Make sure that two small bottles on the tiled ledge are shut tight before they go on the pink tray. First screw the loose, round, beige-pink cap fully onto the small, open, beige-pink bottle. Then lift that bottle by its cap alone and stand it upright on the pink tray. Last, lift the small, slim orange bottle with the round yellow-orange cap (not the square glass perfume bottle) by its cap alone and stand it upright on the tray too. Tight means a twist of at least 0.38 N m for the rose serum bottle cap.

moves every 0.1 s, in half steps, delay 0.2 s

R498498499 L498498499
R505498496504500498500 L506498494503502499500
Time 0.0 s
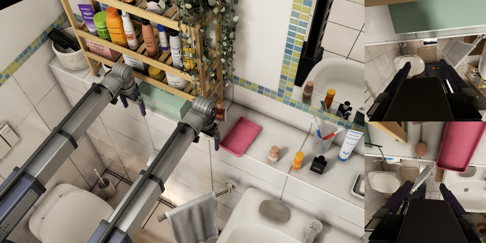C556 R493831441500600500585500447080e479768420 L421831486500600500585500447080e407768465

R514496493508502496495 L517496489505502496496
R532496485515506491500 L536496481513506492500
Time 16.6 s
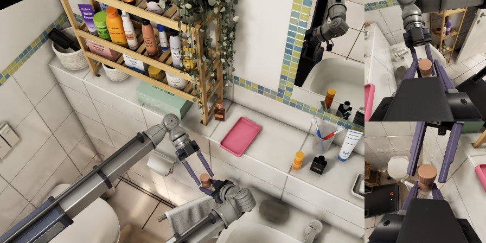C556 R489845406452565558577500563033e498804355 L491831403553542427419501442046e439804432

R500484500507538500500 L503486499495462497500
R501484503506540502500 L503486499495462497500
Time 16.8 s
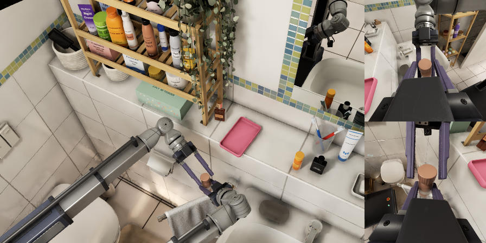C556 R489844406460564566585499553033e493804351 L491830403562541433427499432046e434804428

R501484503506540502500 L503484499496462495500
R501486503506540502500 L503486499496460495500
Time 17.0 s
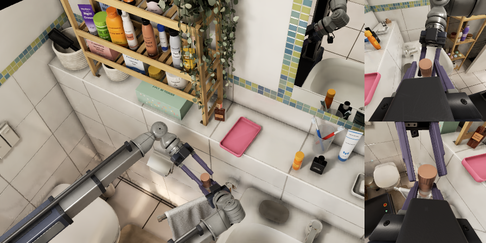C556 R489843406469562572591498541033e488804347 L492829403571539441436499423046e429804423

R502486501506540502500 L502486501499460494500
R500486500506538502500 L500486500499462494500
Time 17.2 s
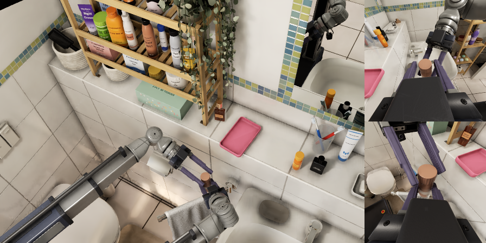C556 R490842407479560577596498528033e482804344 L492827403578537450447499415046e424804418

R501486498508538503500 L503486499500462493500
R503488499505540503500 L503488499502462494500
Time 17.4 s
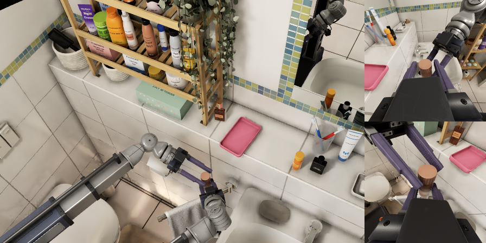C556 R490841407489559580599499515033e476804342 L492826403585536461458499409046e420804412

R503490499505540503500 L501492503502462497500
R502494501502536501500 L499494502501468498500
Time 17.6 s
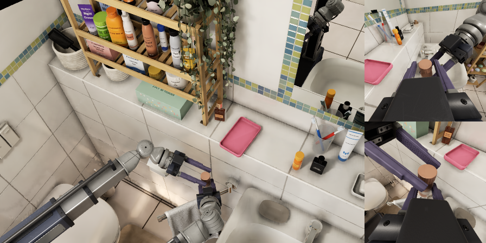C556 R490840407499557582600500502033e471804340 L493825403590534472471500404046e417804405

R500496500502530501500 L498496503501472498500
R500498500500520500500 L499496502500482500500
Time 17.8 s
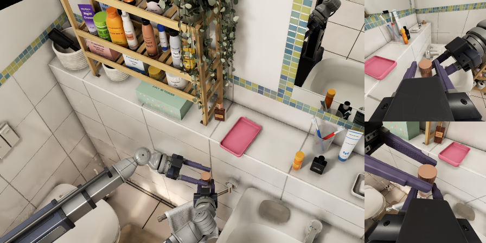C556 R490839407511556582599500486033e465804340 L493825403593533485484501401046e415804399

R500498500500510500500 L499498502500490500500
hold
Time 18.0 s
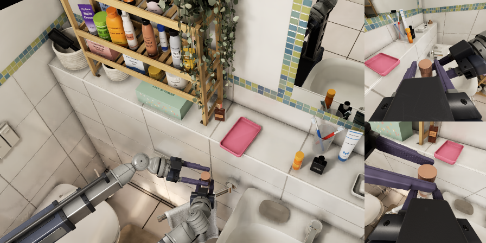C556 R491839406515556581598501481033e462804340 L493825403594533490489501401046e414804395

hold
L498498499500500500472
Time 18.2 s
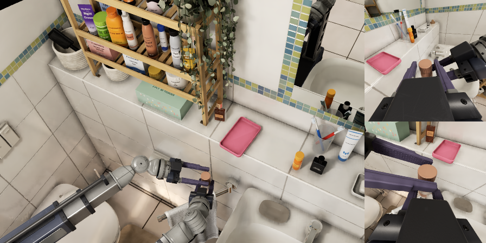C556 R491839407516556581598501480033e461804340 L493825404594533491491501400046e414804395

hold
hold
hold
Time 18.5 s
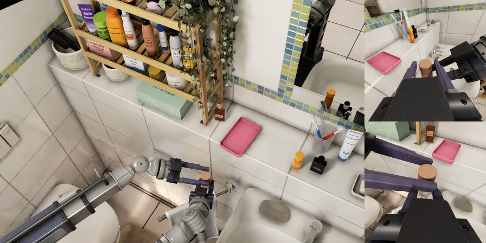C556 R491839407516556581598501480033e461804340 L493825404594533492491501400043e414804395

hold
hold
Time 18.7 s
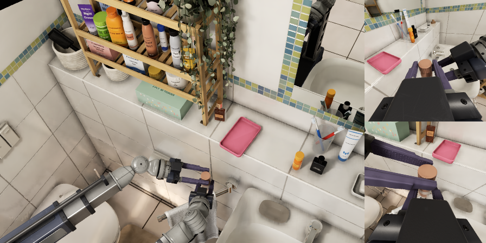C556 R491839407516556581598501480033e461804340 L493825404594533492491501400035e414804395

R498498499500496500500 L498498499500506500500
R497498501500488500500 L498498499500512500500
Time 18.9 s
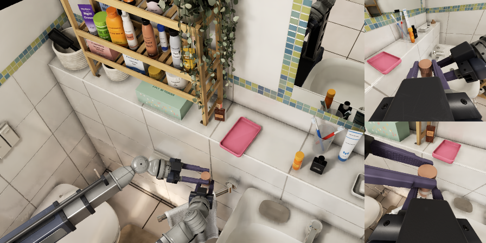C556 R491839407516556581598501480033e461804340 L493825404594533491491501400034e414804395

R497498501500478500500 L498498499500520500500
R497498501500470500500 L498498499500528500500
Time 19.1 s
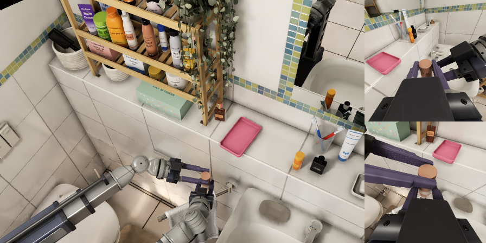C556 R490839407512556582599501485033e462804340 L493825403593533487486501401034e414804396

R497498501500464500500 L499498497500532500500
R496498499501462498500 L498498496500534500500
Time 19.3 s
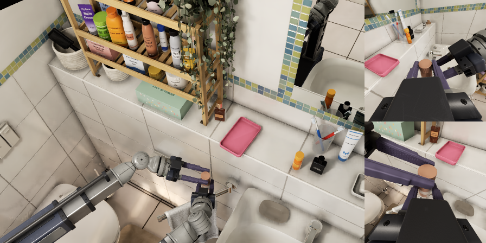C556 R490839407506556583600501493033e467804340 L493825403592533480479501402034e415804401

R496498499501462498500 L498498496500534500500
R494498498501462498500 L496500495500536500500
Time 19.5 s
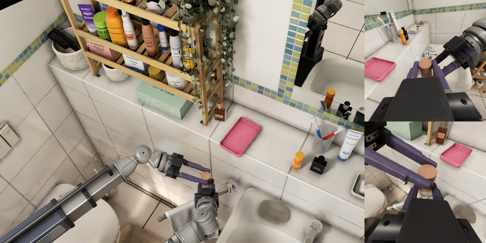C556 R490839407495556583600501505033e473804340 L493825403589533470468501405034e417804406

R494498501498462499500 L497500498499534502500
R494498501498462499500 L497500498499534502500
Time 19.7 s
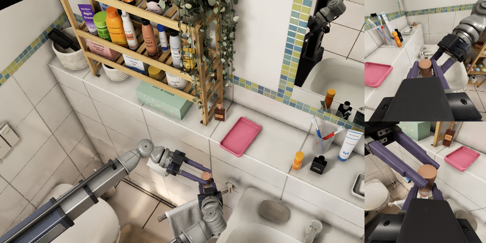C556 R490839406485556582598501518033e478804341 L493825403585533459457501410034e420804412

R496498499501462498500 L497500498499534502500
R495500497501462498500 L496500495499536502500
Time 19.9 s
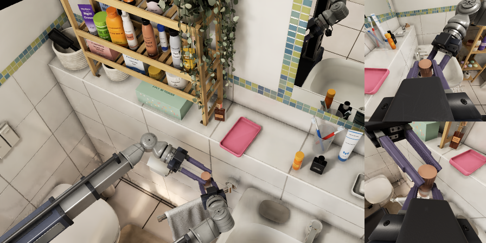C556 R489839407474556579595501530033e484804344 L493825403580533450447501415034e423804417

R497500498501464498500 L495502497499536502500
R496498499501462498500 L495500497499534502500
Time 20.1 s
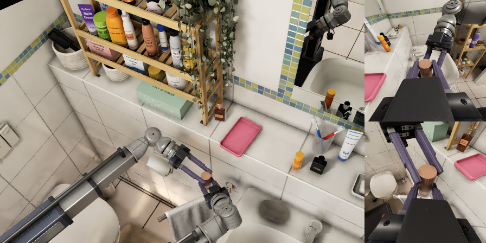C556 R489839406464556575591501542033e490804346 L492825402573533441437501422034e428804423

R496498499501462498500 L494500498499534502500
R497498498501462498500 L495500497499534502500
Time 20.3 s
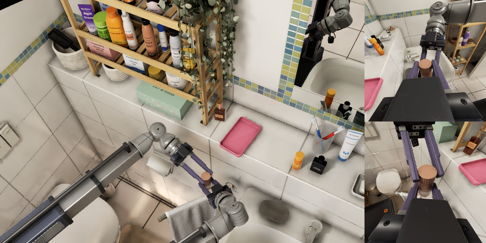C556 R489839406455556570585501553033e495804349 L492825402566533433428501430034e432804427

R497498498501462498500 L495500497499536502500
R495498497501462498500 L495500497501536503500
